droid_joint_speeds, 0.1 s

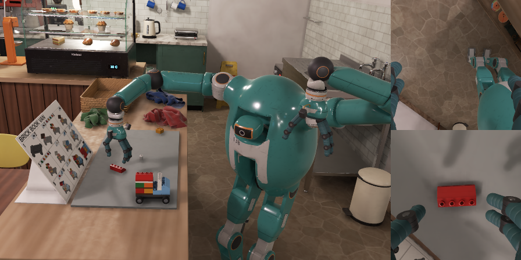R joints 70 77 -65 85 92 -82 -80, 492 -414 75, 0 1 -100, -24 97 1, 75, tips 0 -47 145, 12 46 146, -12 45 146. L joints 104 101 -58 124 -54 107 -36, 286 319 340, 0 0 -100, 0 -100 0, 126, tips 0 75 145, 12 -74 147, -12 -74 147. Torso joints 481. Base. Camera 1292 769 807, -68 -62 -39, -69 72 5

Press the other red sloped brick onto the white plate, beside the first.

[-0.17, -0.08, -0.03, -0.01, -0.10, 0.19, 0.02, 0.40, 0.000, 0.000, 0.000, 0.000, 0.000, 0.000, 0.000, 0.000, 0.000, 0.00, 0.01, 0.00, 0.00, 0.00, 0.00, 0.00, 0.00, 0.000, 0.000, 0.000, 0.000, 0.000, 0.000, 0.000, 0.000, 0.000, 0.000, 0.000, 0.000, 0.00]
